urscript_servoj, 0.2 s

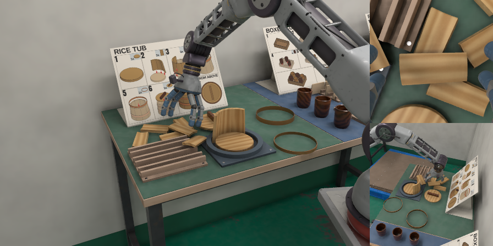R joints 59 51 73 25 64 -27, 719 -524 67, 28 27 -92, 70 -72 0, 114, tips 18 -65 147, 18 65 147, -18 65 147, -18 -65 147. Torso joints 360. Camera 723 543 562, -1 -90 -44, -100 4 -5
servoj([1.0384, 0.8878, 1.2807, 0.4405, 1.1124, -0.4629])
rq_move(24)
set_thumb([0.018, -0.065, 0.147])
set_index([0.018, 0.065, 0.147])
set_middle([-0.018, 0.065, 0.147])
set_ring([-0.018, -0.065, 0.147])
set_torso([0.360])

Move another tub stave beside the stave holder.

servoj([1.0388, 0.8907, 1.2830, 0.4417, 1.1060, -0.4669])
